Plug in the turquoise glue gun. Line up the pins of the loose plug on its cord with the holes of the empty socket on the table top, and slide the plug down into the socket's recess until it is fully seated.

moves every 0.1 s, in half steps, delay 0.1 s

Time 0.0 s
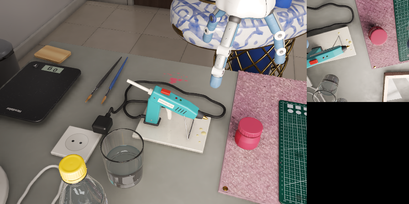C542 R536576366500600500546500411142t500418647i571541647m429541647e544481440

hold
R487500501500498500500t500506500i495497500m505497500
R470502500500496500500t500512500i490494500m510494500
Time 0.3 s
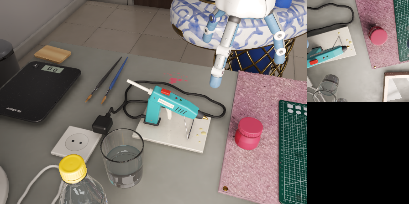C542 R535576366500600500546500411142t500418647i571541647m430541647e544481440

R447504499500496500500t500511500i490494500m510494500
R428506500500494500500t500509499i491495499m509495499
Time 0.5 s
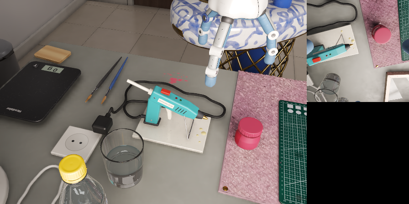C542 R531576366500600500548500412129t500427647i563536647m437536647e543481440

R416508502500492500500t500506500i491495500m509495500
R409510500500490500500t500505500i490495500m510495500
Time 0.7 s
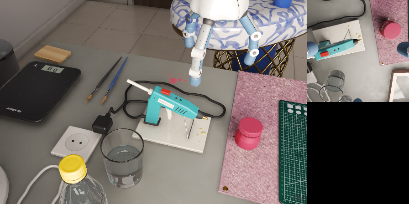C542 R523577366500600500550500413118t500433647i558533647m442533647e540482439

R406514499498490501500t500506500i490494500m510494500
R404518500498490501500t500507500i491495500m509495500
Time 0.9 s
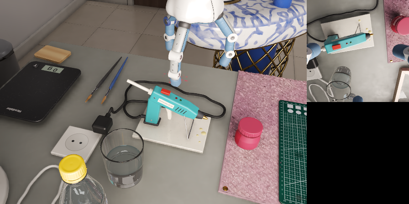C542 R514578366500600500553500415107t500436647i552530647m448530647e536483438

R405520502500490500500t500508500i496498500m504498500
R407524501501490502500t500508500i497498500m503498500
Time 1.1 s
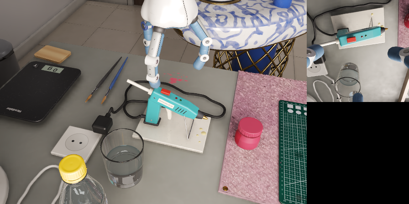C542 R503580366500600500556500417095t500440647i546527647m454527647e531485436

R409530500501492502500t500505500i500499500m500499500
R413536500498492501500t500507500i485491498m515491498
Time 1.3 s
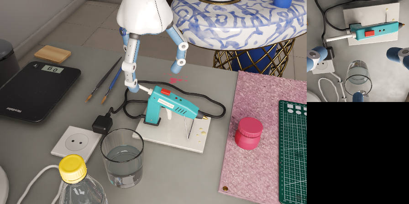C542 R494583366500600500559500419090t500445647i545526647m455526647e526488434

R415546500498490501500t500499500i499499500m501499500
R424554500498490501500t500499500i499500500m501500500
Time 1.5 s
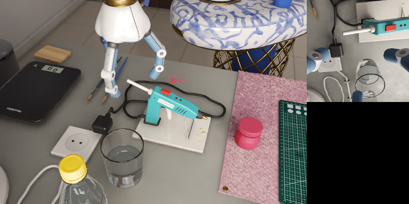C542 R484587366501600500562500421078t500449647i539522646m461522646e521492432

R437562501498492501500t500501500i506504501m494504501
R454566500499492503500i503502500m497502500
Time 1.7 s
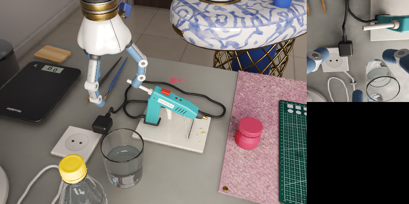C542 R477594366501600500565500424083t500447647i541524647m459524647e516497430

R472560501501492502500
R486552502
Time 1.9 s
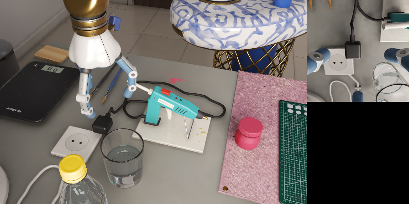C542 R472601366500600500567500426085t500449647i543525647m457525647e512501428

R494532501498498501500
hold
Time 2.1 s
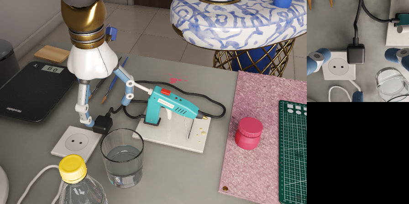C542 R471606366500600501568500427085t500449647i544525647m456525647e510505427

R500502500
hold
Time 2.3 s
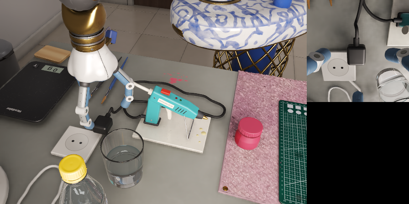C542 R471606366500600500568500427085t500449647i544525647m456525647e510505426

hold
R498510501t500506500i495497500m505497500
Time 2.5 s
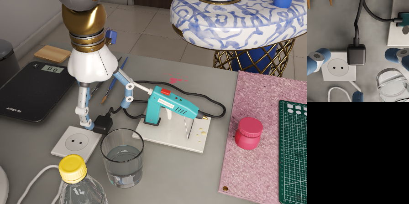C542 R471607366500600500568500427085t500449647i544525647m456525647e510505426

R496526502t500512500i490494500m510494500
R496540502t500506499i492496499m508496499
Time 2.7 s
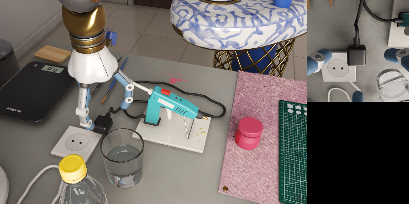C542 R471608366500600500568500427080t500453647i542524647m458524647e509506426

R498546501t500519495i476486493m524486493e497522484
R498540501t500503500i498499500m502499500
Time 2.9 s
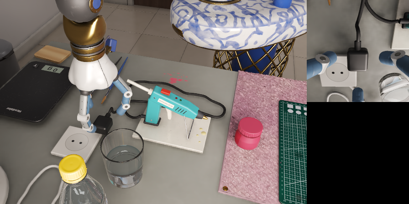C542 R470613366500600500568500427066t500459646i535520646m465520646e508508425

R500530500t500510499i489493498m511493498
R500518500t500494502i508505503m492505503
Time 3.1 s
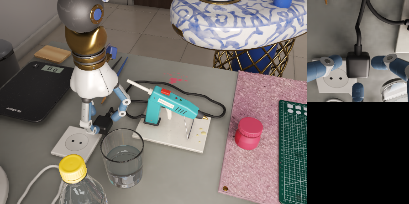C542 R470617366500600500568500427049t500466645i527516645m473516645e508510424

hold
hold
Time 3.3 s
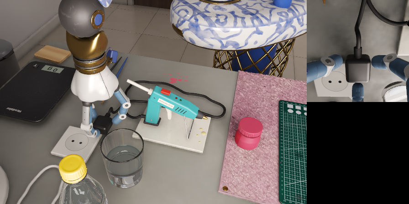C542 R470618366500600500568500427051t500465646i528516646m472516646e508511423

hold
R501500502i500499500m500499500
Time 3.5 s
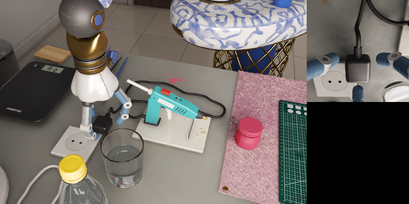C542 R470618366500600500568500427061t500461646i533519647m467519647e508511423

Rt500506500i494496500m506496500
R500502500t500512500i490494500m510494500
Rt500512500i489494500m511494500
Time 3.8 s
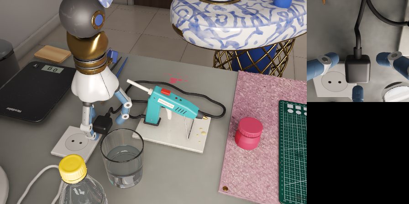C542 R470619366500600500568500427058t500463646i532518647m468518647e508511423

Rt500512500i490494500m510494500
Rt500506498i492495497m508495497
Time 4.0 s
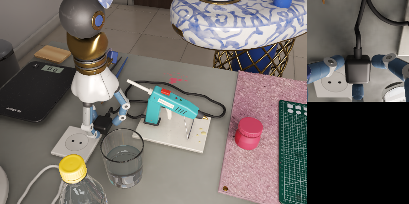C542 R470619366500600500568500427042t500471647i525514647m475514647e508511423

Rt500518491i476485486m523487487
Rt500525486i468481478m530483479
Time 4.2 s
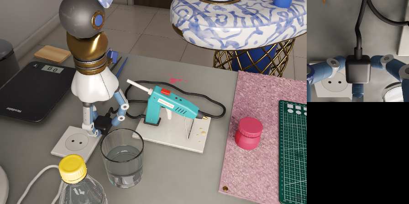C542 R470619366500600500568500427038t500473647i524514648m477513647e508511423

Rm529484481
Ri470481480m528485482
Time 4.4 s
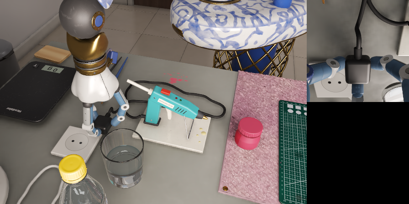C542 R470619366500600500568500427035t500474646i522514646m479512645e508511423

R500496500
R498480501i471480480
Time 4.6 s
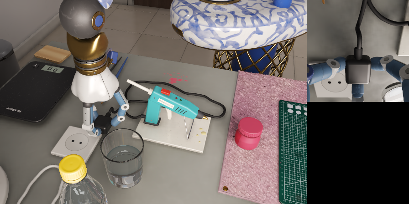C542 R470619366500600500568500427034t500474645i522514646m479512645e508511423

R495464498502498499500
R477460488504498498500
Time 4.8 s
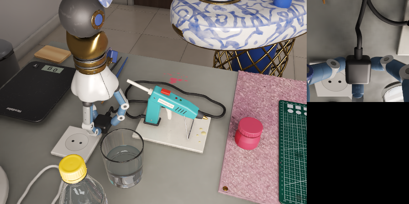C542 R470617366500600500568500427034t500474645i522514646m479512645e508511423

R459468476t500525487i469479477m529484480
R448486470504500498500t500528484i465477473m533482476
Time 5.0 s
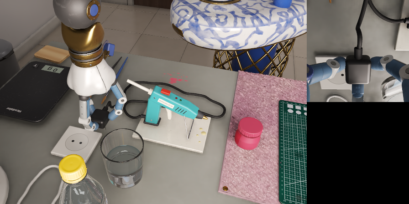C542 R468613365500600501569500427034t500474645i522514646m480512645e508511423

R446502471t500531482i462475469m536480472
R457514475503498501500t500533480i461474466m537479470
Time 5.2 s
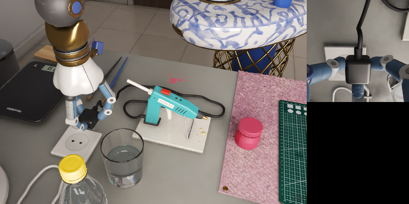C542 R463611362501600502569501428034t500474645i522514646m480512645e505516422

R471518484
R486512493500500500500
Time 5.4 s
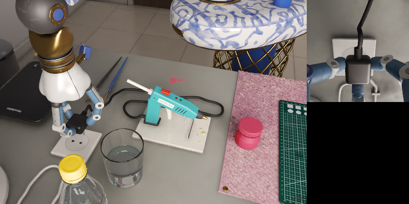C542 R458612359501600503569501428034t500475645i522514646m480511645e502524420

hold
hold
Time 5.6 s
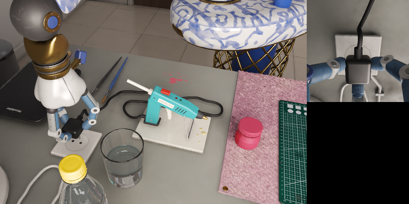C542 R456614358501600504569502428034t500475645i522514646m480511645e501527419

hold
R502504499
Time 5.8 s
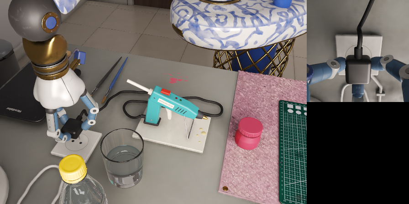C542 R456614358502600503569501428033t500475645i522514646m480511645e501527419

R501510497502500499500
R502514499
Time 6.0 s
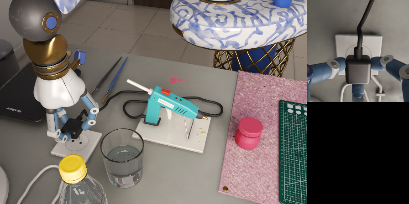C542 R456614358501600503569501428033t500475645i522514646m480511645e501528419

R500514500
R500514500t500532481i462473466m537480472
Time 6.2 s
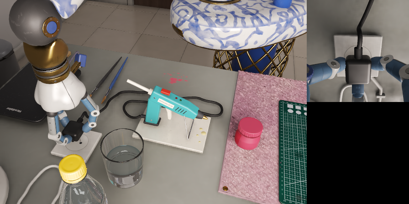C542 R456616358502600504569502428033t500475645i522514646m480512645e501529418

R500516500
R500518500
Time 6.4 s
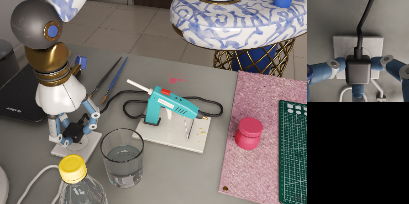C542 R456618358502600504569502428034t500475645i522514646m480512645e501530418

R500522500
R500528500
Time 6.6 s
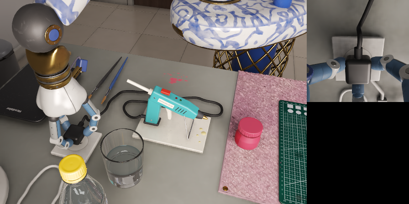C542 R456619358502600504569502428033t500475645i522514646m480512645e501531418

R500530500
R501532502
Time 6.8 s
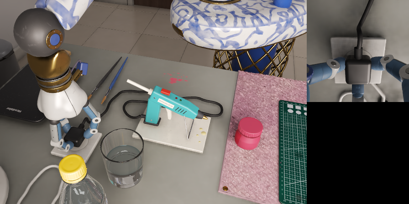C542 R456621358502600504569502428033t500475645i522513645m480511645e501532418

R500536500i461477468m537479470
R500528500
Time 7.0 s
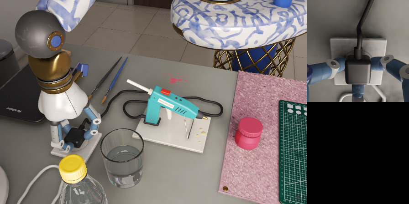C542 R456622358502600504569502428033t500475645i522513645m481511644e501533417

hold
hold
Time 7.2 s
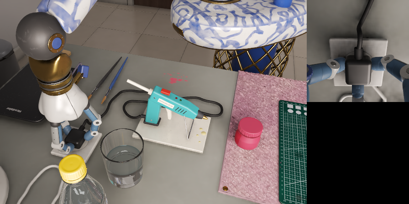C542 R456622358501600504569502428033t500475644i522514645m481511644e500534417

R501514502
R501504502
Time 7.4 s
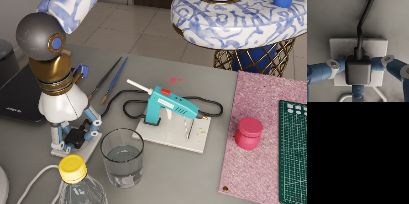C542 R456622358501600504569502428033t500475644i522514645m481511644e501534417

R500498500
R500496500
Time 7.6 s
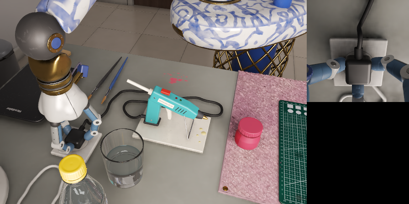C542 R456622358502600504569502428033t500475644i522514645m481511644e501533417

R500496500
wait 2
R500498500t500517492i477486488m521488488
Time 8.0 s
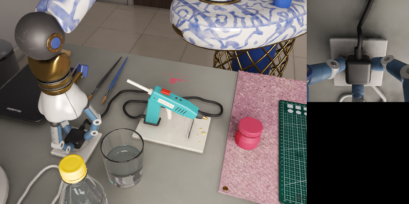C542 R456622358502600504569502428033t500475644i522514645m481511644e501533418

Rt500499500i499500500m501500500
Ri501500500m499500500
R500500500t500499500i501501500m499501500
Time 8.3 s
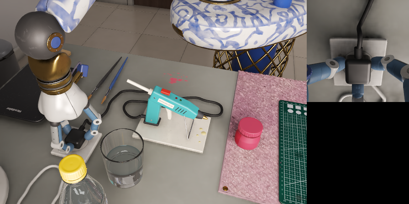C542 R456622358502600504569502428038t500472645i524515646m479512645e501533418

Rt500499500
R501498502t500498500i501501500m499501500
R501490502t500490501i508504500m490506501
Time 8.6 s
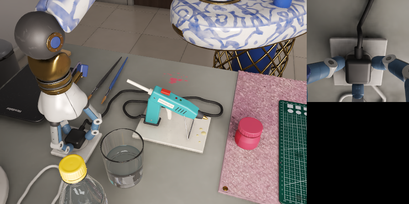C542 R456622358502600504569502428040t500471645i525516646m478513645e501533418

R500476500t500484501i514507500m481511501
R500454500t500484501i515507500m481511501
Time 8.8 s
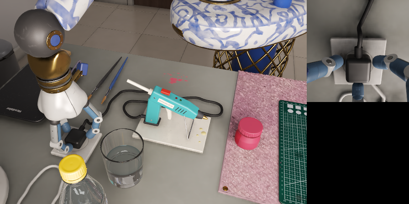C542 R456620358502600504569502428050t500465646i529518646m473516646e501532418

R500434500m489506501
R500418500
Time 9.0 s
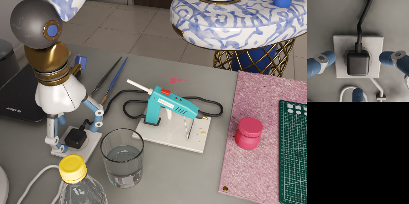C542 R456615358502600504569502428074t500455646i538522646m461523646e501530418

R500414500
R501428502i501501501
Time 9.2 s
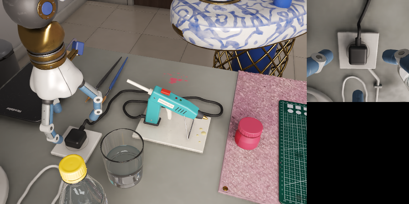C542 R456606358502600504569502428079t500453646i541523646m459524647e502526419

R501448502
R500472500
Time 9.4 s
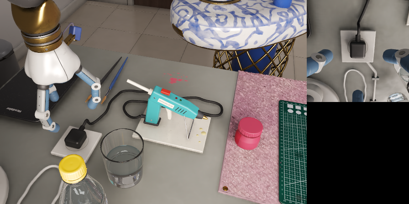C542 R456599358502600504569502428079t500453646i542524646m459524647e502522420

hold
hold
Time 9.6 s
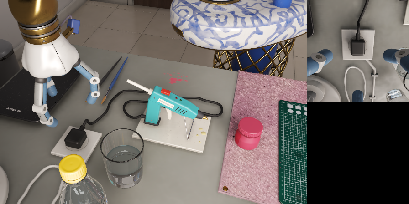C542 R456596358502600504569502428080t500453646i542524647m459524647e503522421

hold
hold
